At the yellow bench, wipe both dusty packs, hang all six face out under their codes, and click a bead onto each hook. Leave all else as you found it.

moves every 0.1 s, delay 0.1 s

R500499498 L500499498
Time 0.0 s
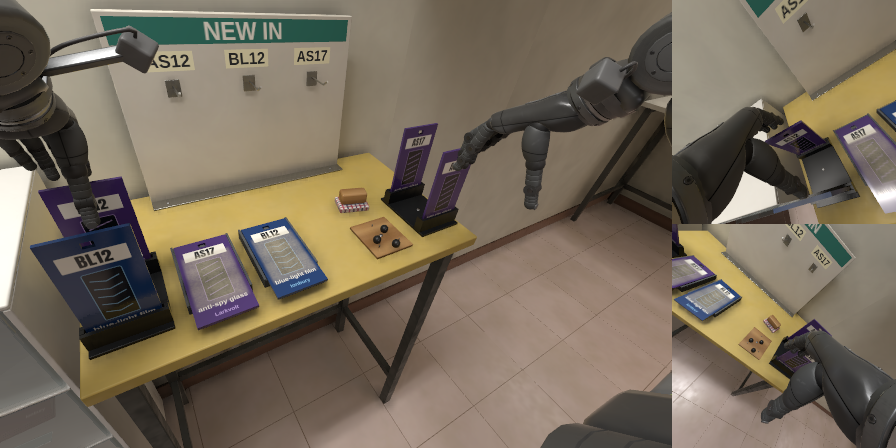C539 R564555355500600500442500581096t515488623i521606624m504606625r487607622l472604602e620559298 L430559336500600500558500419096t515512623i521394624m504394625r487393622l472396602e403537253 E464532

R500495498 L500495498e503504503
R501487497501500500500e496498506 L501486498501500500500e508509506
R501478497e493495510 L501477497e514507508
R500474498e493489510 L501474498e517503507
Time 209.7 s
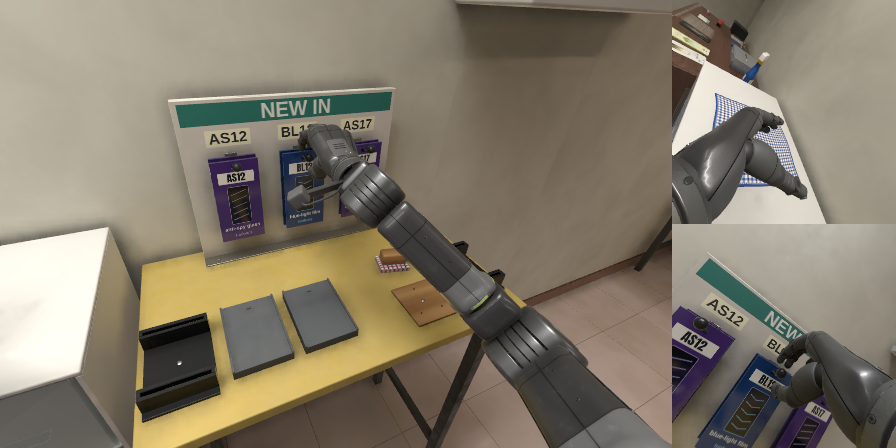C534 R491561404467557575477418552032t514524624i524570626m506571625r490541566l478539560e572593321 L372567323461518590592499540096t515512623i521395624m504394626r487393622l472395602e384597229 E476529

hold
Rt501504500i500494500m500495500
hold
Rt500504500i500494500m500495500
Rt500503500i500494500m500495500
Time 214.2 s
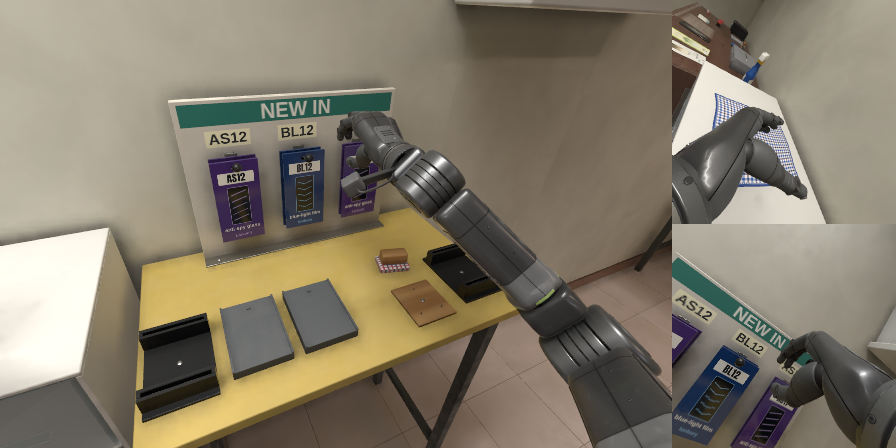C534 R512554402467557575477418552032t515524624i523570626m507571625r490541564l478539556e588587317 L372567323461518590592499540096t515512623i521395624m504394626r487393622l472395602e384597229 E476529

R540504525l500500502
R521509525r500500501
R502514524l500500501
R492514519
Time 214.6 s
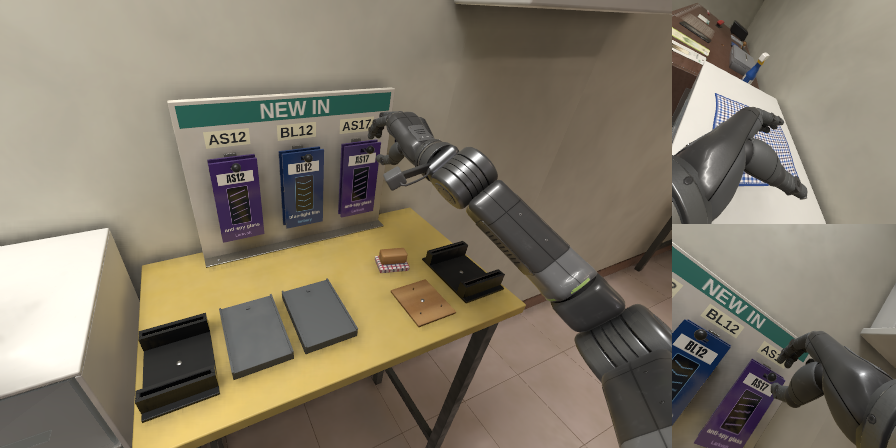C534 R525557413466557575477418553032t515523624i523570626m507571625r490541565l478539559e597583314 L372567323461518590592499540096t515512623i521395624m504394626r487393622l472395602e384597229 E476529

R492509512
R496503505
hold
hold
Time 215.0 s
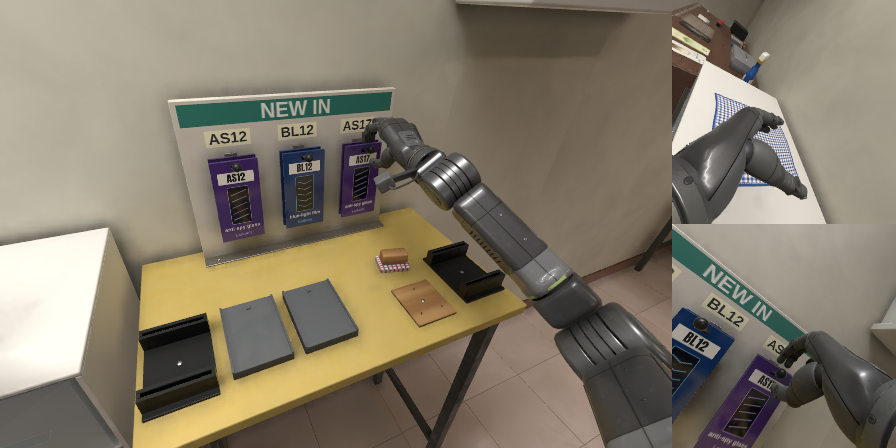C534 R523561418466557575477418552032t515523624i523570626m507571625r490541566l478539560e592585316 L372567323461518590592499540096t515512623i521395624m504394626r487393622l472395602e384597229 E476529

hold
Rt500503500i500495499m500497500
Rt500505500i500493499m500495500
Rm500495500
Rt500504500i500496500m500495500
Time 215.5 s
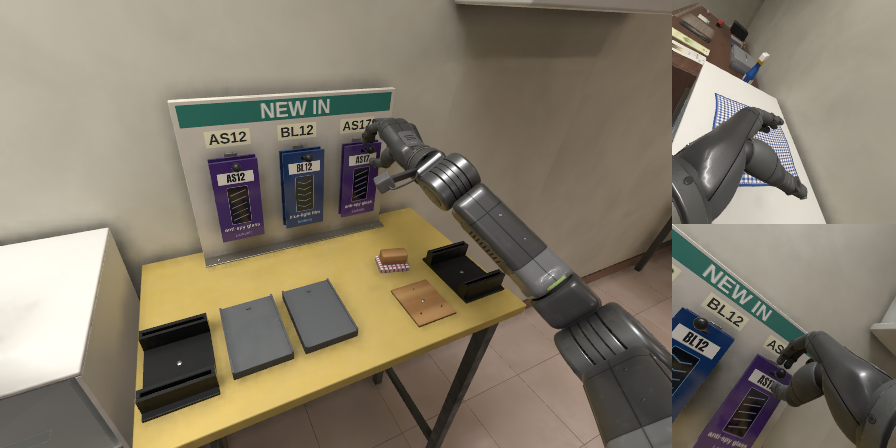C534 R522561418467557575477418552029t515525624i523568625m507569625r490541566l478539560e592585316 L372567323461518590592499540096t515512623i521395624m504394626r487393622l472395602e384597229 E476529

Rt500504500i500496500m500495500
Rt500504500i500496500m500495500
Rt500504500i500496500m500495500
Rt500504500i500496500m500497500
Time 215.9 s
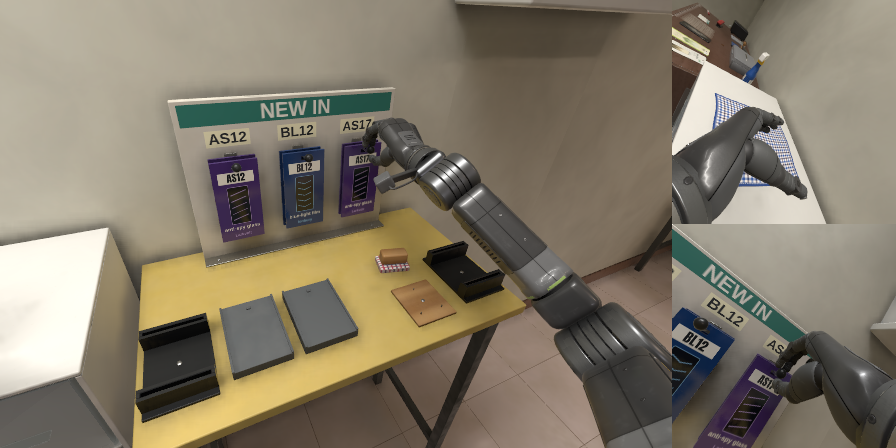C534 R522561418467557575477418552016t515531624i523561625m507562625r490541566l478539560e592585316 L372567323461518590592499540096t515512623i521395624m504394626r487393622l472395602e384597229 E476529

Rt500504500i500496500m500500499
Rt500504500i500495500
Rt500503499i500499500m500496499
Rt500507497i499497498m499493498r500500498l501501498
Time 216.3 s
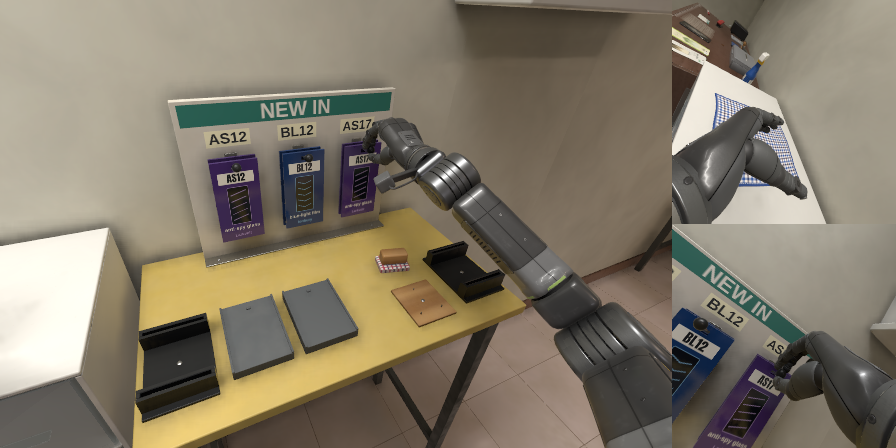C534 R522561418466557575477418552011t515534625i524558626m507562625r490541566l478539560e592585316 L372567323461518590592499540096t515512623i521395624m504394626r487393622l472395602e384597229 E476529

Ri499498498r500500497
Rt501507498i499497498l501500497
Rt501507498r500500497l501500497
Ri499496499r500500497
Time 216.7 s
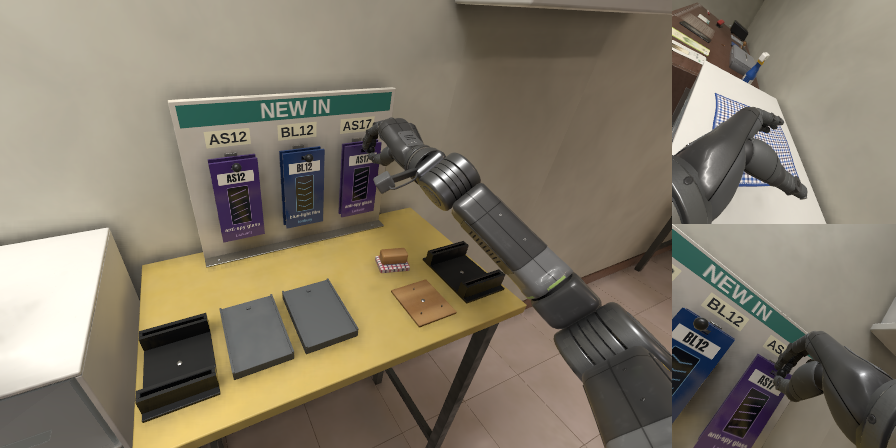C534 R522561418467557575477418552009t515535624i524558625m506560625r490541563l479539558e592585316 L372567323461518590592499540096t515512623i521395624m504394626r487393622l472395602e384597229 E476529

Rt501508498l500500498
Rr500500497l500500498
Rl500500498
Rm500494498r500501497l500501498
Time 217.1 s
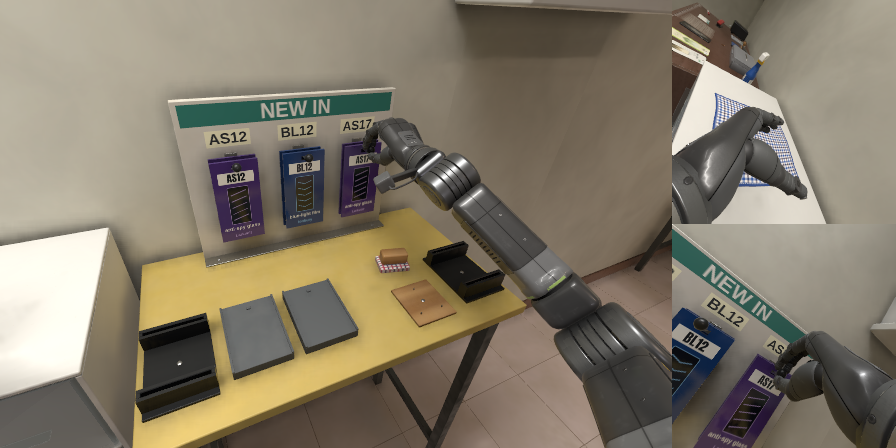C534 R522561418467557575477418552009t515535624i523558625m506560625r490540560l479539555e592585316 L372567323461518590592499540096t515512623i521395624m504394626r487393622l472395602e384597229 E476529

Rl500501498
R501498498r500501498
hold
R501497497t500508497r500501499l500501499
Rt500510497i499495498m500493497
R501497497t500511496i499494498r499501499l500501499
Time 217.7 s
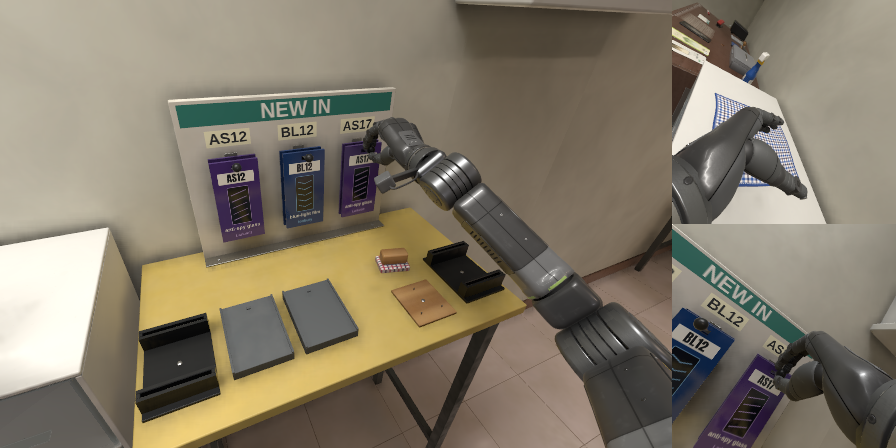C534 R523561418467557575477418553009t515535624i523558625m506560626r490542556l478541551e592585315 L372567323461518590592499540096t515512623i521395624m504394626r487393622l472395602e384597229 E476529

Rr499501499
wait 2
R501498498t500505499i499497499m500496499
R500498499t500500501i499500500m500499500
Rt500499500i500501500m500501500
R501498498t500499500i500502500m500502500
R502496495t500498499i500502500m500502500
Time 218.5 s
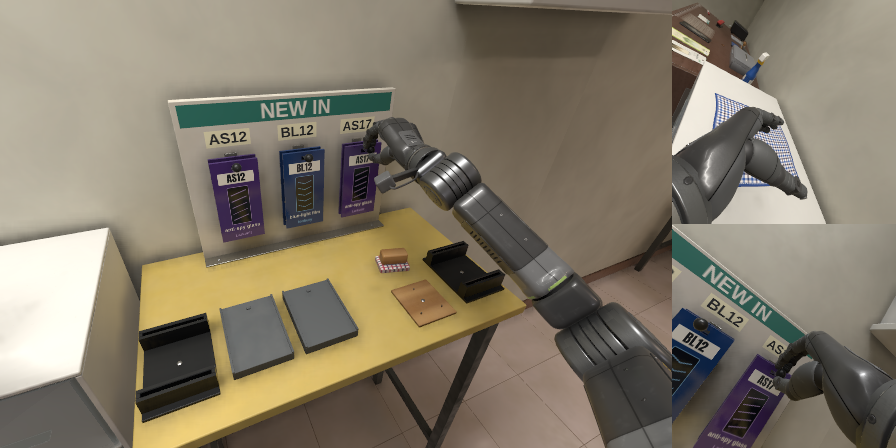C534 R523560418467557575477418552012t515534624i523559625m506562626r490543556l478542551e592585316 L372567323461518590592499540096t515512623i521395624m504394626r487393622l472395602e384597229 E476529

R504492490i500503500m500503500
R507486482t500491500i500509500m500507499r500498504l500499503
R511483476t500486500i500514500m500512499r500499503
R517485470t500482500i500517500m500516499r500498507l501498506e529488484
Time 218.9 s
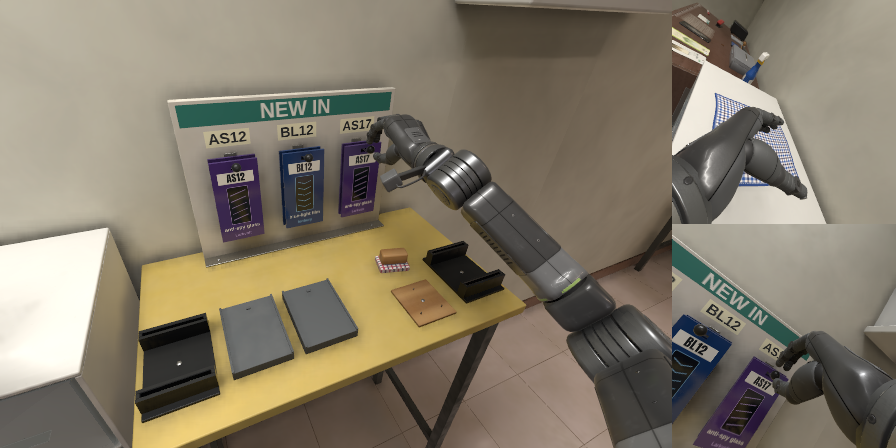C534 R525557413467557575477418552023t515528624i523566625m506567626r490541558l478541552e595584314 L372567323461518590592499540096t515512623i521395624m504394626r487393622l472395602e384597229 E476529

R523490465t500481500i500517500m500517500r500500504
R529494462t500481500i500518500m500517500r500500503l500500503
R530497462t500482500i500518500m500517500r500500502l500500502
R522499471t500482500i500514501m500517500r500499503
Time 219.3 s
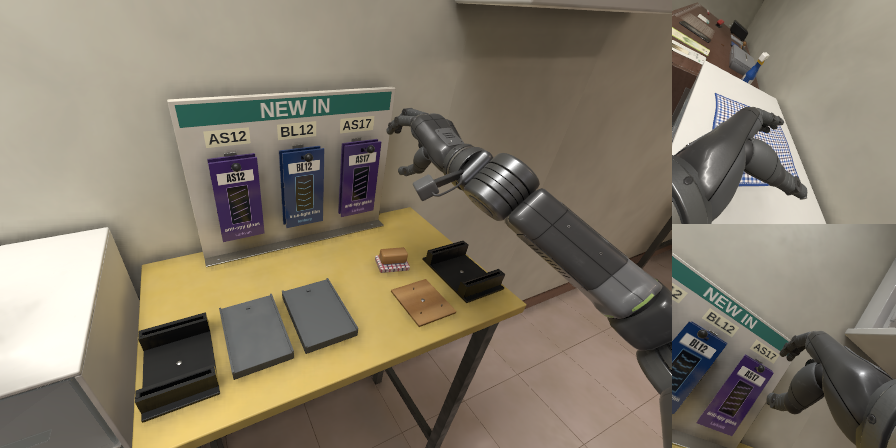C534 R535553399467557575477418552069t515505624i523589626m506589625r490541563l478540557e609579305 L372567323461518590592499540096t515512623i521395624m504394626r487393622l472395602e384597229 E476529

R514499480t500485499i500513499m500515500r500500502
R510499486i500508499r500500502l501500501e517479483
R510499486i500505499
R510499486
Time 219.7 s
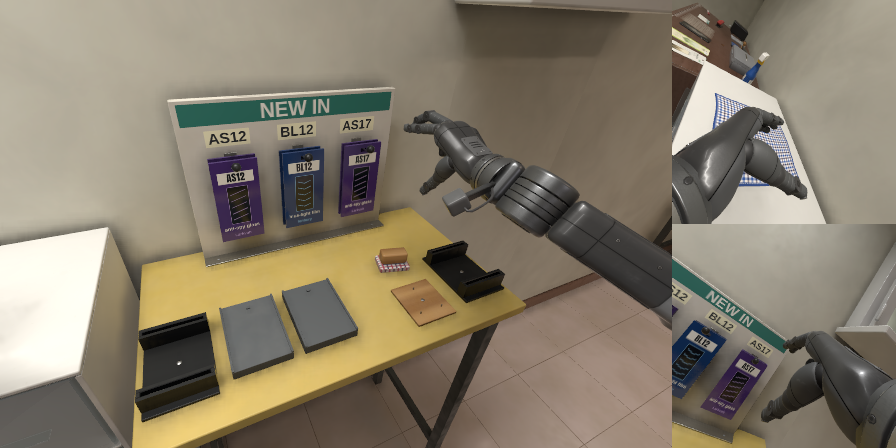C534 R541553392467557575477418552096t515489623i524604625m507605626r490540565l478539559e620571295 L372567323461518590592499540096t515512623i521395624m504394626r487393622l472395602e384597229 E476529

R509499485e511490484
R511498483e507509484
R514499481e504527482
R517499480e501534481
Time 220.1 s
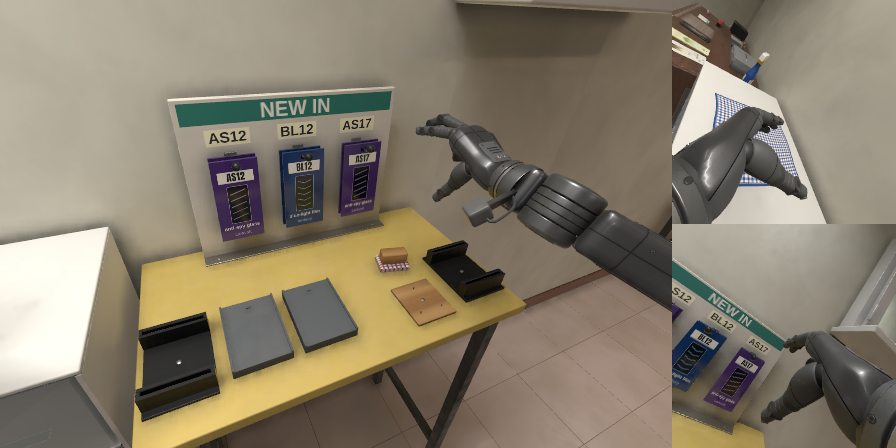C534 R546553385466557575477418552096t515488623i524606624m507606625r490540566l479539559e625567288 L372567323461518590592499540096t515512623i521395624m504394626r487393622l472395602e384597229 E476529

R516499481e499531483
R509499488e499518490
hold
hold
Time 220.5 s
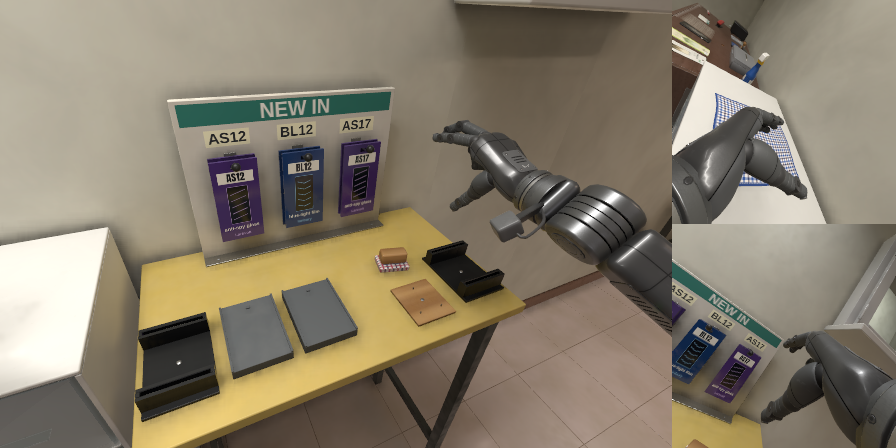C534 R551553379466557575477418552096t515488623i524606624m507606625r490540566l479539559e624579281 L372567323461518590592499540096t515512623i521395624m504394626r487393622l472395602e384597230 E476529

hold
R500499499
hold
hold
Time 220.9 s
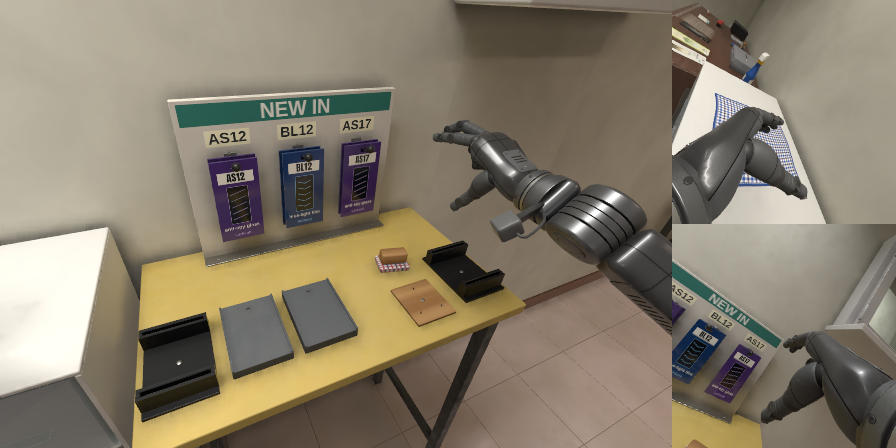C534 R551553379467557575477418552096t515488623i524606624m507606625r490540566l479539559e625579281 L372567323461518590592499540096t515512623i521395624m504394626r487393622l472395602e384597229 E476529

hold
hold
hold
hold
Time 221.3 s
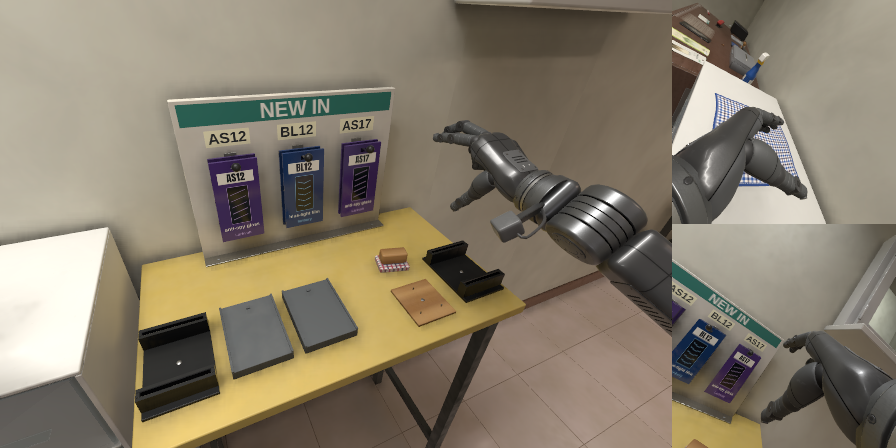C534 R551553379466557575477418552096t515488623i524606624m507606625r490540566l479539559e625579281 L372567323461518590592499540096t515512623i521395624m504394626r487393622l472395602e384597230 E476529

hold
hold
hold
hold
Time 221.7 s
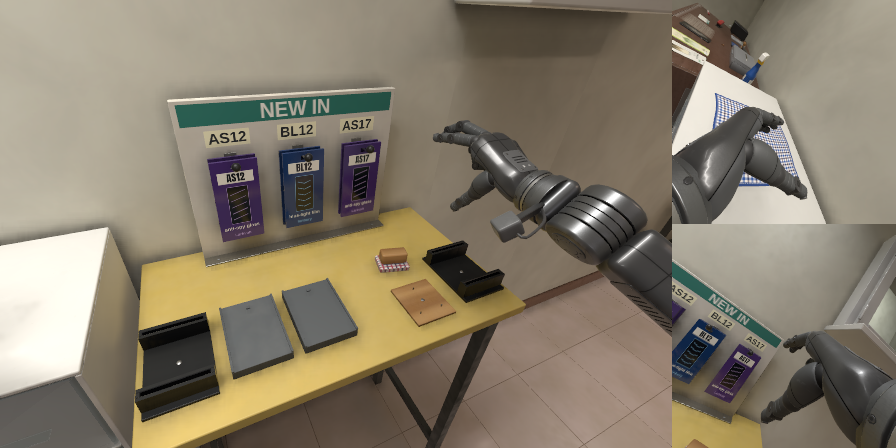C534 R551553379466557575477418552096t515488623i524606624m507606625r490540566l479539559e624579281 L372567323461518590592499540096t515512623i521395624m504394626r487393622l472395602e384597230 E476529

done
